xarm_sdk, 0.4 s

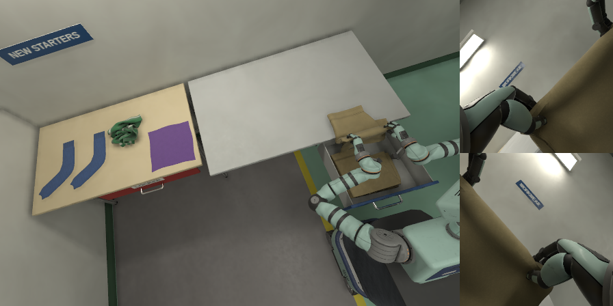R 640 -108 850, 68 2 -73, 73 2 68, 3, tips 12 33 104, 20 47 105, 3 49 106. L 639 90 851, 68 0 -73, -73 1 -68, 2, tips 15 -34 103, 18 -49 106, 4 -49 105. Base. Camera 277 678 1986, 39 3 -92, -25 -96 -14
right.set_servo_cartesian([640.4, -108.3, 850.4, 136.8, 0.2, 91.6])
right.set_gripper_position(31)
right.move_thumb(12.5, 32.6, 103.7)
right.move_index(19.8, 47.1, 104.7)
right.move_middle(2.6, 49.1, 105.8)
left.set_servo_cartesian([638.8, 89.9, 850.9, -136.8, 0.3, -90.6])
left.set_gripper_position(18)
left.move_thumb(14.7, -34.4, 103.5)
left.move_index(18.5, -48.6, 105.7)
left.move_middle(3.8, -48.8, 105.4)
base.move(0.0, 0.0, 0.0)

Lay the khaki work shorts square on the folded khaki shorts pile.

right.set_servo_cartesian([637.6, -107.3, 829.2, 136.8, 0.2, 91.6])
right.set_gripper_position(0)
right.move_thumb(16.9, 60.4, 88.9)
right.move_index(16.1, 29.5, 95.7)
right.move_middle(3.4, 38.0, 99.7)
left.set_servo_cartesian([635.4, 90.8, 828.2, -136.8, 0.3, -90.3])
left.set_gripper_position(0)
left.move_thumb(16.8, -61.3, 89.3)
left.move_index(16.7, -28.2, 96.3)
left.move_middle(4.1, -38.3, 100.1)
